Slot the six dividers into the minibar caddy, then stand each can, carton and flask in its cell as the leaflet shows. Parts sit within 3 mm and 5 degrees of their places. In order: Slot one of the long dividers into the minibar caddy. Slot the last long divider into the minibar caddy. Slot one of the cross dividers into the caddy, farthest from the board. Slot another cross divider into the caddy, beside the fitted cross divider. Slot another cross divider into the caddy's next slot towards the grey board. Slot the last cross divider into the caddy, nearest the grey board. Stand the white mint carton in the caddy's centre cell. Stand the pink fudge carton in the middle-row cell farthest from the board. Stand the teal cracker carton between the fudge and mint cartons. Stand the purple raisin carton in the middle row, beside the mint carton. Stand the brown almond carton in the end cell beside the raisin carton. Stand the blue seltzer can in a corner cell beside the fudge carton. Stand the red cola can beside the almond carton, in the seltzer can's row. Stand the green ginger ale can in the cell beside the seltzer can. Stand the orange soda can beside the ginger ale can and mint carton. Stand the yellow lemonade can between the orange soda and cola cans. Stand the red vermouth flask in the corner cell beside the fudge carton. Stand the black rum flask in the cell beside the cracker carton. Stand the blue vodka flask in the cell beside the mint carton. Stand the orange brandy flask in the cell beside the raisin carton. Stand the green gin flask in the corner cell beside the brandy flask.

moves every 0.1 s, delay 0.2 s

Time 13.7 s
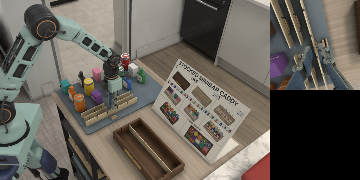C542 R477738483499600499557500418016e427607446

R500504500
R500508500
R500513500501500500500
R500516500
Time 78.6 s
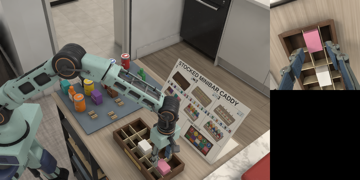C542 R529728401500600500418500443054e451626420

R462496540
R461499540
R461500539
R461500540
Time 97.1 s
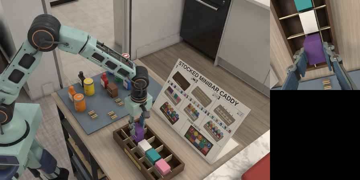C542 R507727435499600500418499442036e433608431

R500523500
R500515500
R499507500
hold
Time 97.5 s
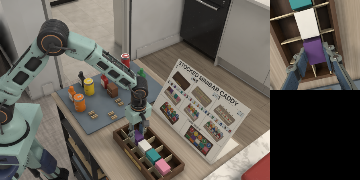C542 R507739435499600500418499442036e438613432

hold
R500500500500500500518
hold
hold
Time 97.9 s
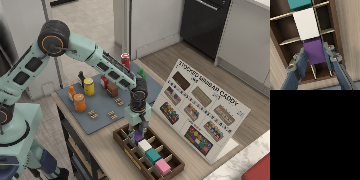C542 R506739435499600500418500442036e439613432

hold
R500495500
R500487500
R499475503
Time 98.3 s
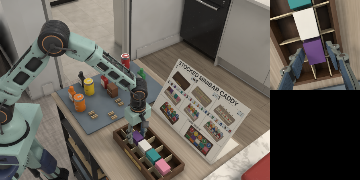C542 R506739435499600500418500442054e439613432

R498463507
R493462519
R486475536
R482491549
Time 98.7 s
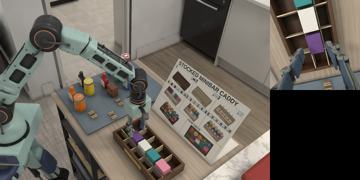C542 R506727437500600500418500442054e434609432

R480501553
R480505552
R480506552500499500500
R480507553
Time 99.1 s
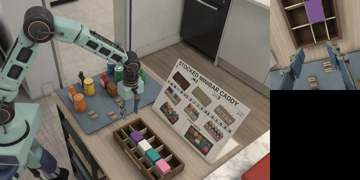C542 R498723457500600500418500442054e427605439

R481506552500499500500
R481506552
R480506552
R479506554501499500500
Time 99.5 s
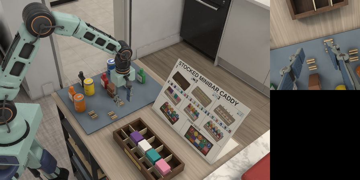C542 R490726480500600499419500441054e424606448

R479506554
R481506551501499500500
R482506547
R485505541
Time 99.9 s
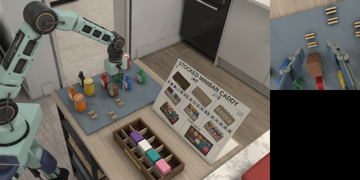C542 R481729503500600499420500440054e422610458

R490503528
R494502515
hold
hold
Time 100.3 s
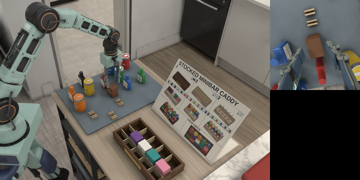C542 R475731518500600499420500440054e421614467

hold
hold
R500504500
R500509500500499500500
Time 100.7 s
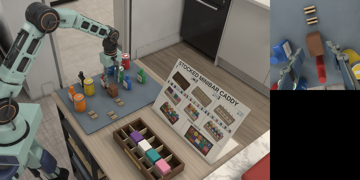C542 R475731519500600500420500440054e420614467

R500516500
R500520500
R500518500
R500512500
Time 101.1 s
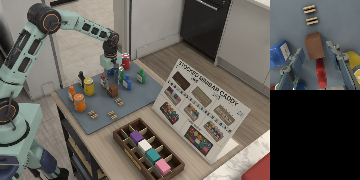C542 R475736519500600500420500439054e422616468

R500505500
R500502500
hold
hold
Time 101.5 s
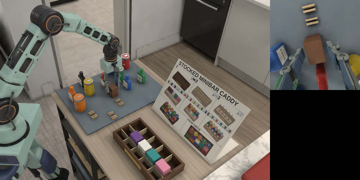C542 R475740519500600500420500439054e423618470

R500499500500500500473
hold
R500500500
hold
hold
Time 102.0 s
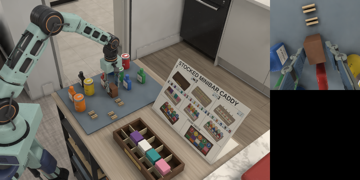C542 R475740519500600500420500439044e423618470

hold
R500499499
R501493496
R504486489
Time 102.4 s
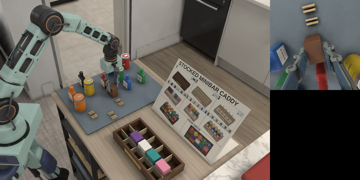C542 R475740519500600500420500439036e423618470

R509481474
R513480461
R515482453500501501500
R516486449
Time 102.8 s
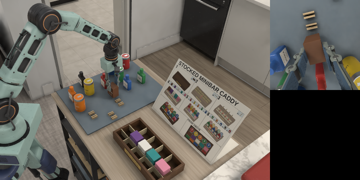C542 R477735513500600500421500439036e422614466

R517489447499501500500
R517490448499501500500
R517490448499501500500
R518490446
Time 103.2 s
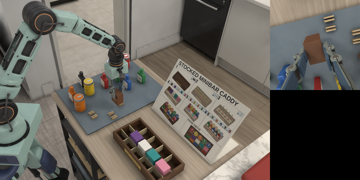C542 R483729492500600501420500440036e422608454

R518491446500501500500
R517491448
R516492449499501500500
R515492453
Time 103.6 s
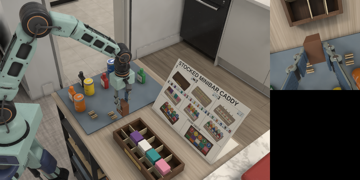C542 R491724469500600501419500441036e423604444

R512494466
R508496478
R503498489
hold
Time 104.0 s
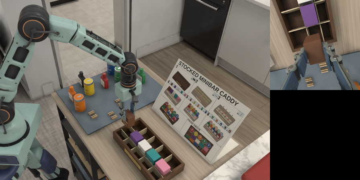C542 R497721450500600501419500442036e424603436

hold
hold
R500505500500501500500
R500512501
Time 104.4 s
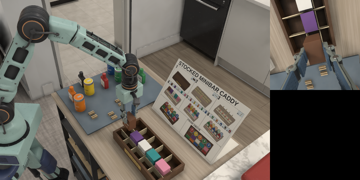C542 R498721447500600500419500442036e424603436

R500521501
R500527501e514509499
R500530500e516511499
R500529500e515511502
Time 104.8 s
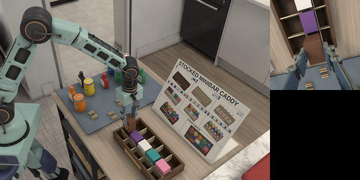C542 R498726447500600500418499443036e427605436

R499523501e511509503
R499515500
R500507500
hold
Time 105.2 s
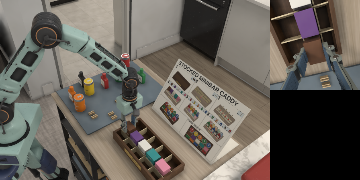C542 R498738447499600500418499443036e433609437

hold
R500500500
hold
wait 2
R500500500500500500533
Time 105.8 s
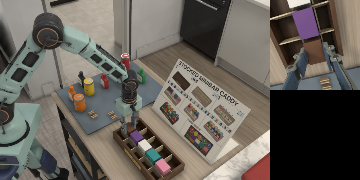C542 R498739447500600500418500443036e433610437

hold
hold
hold
hold
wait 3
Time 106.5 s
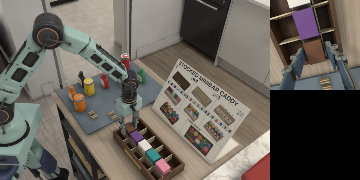C542 R498739447500600500418500443056e433610437

R500498500
R500491501
R499481504500499500500
R497469512500497500500
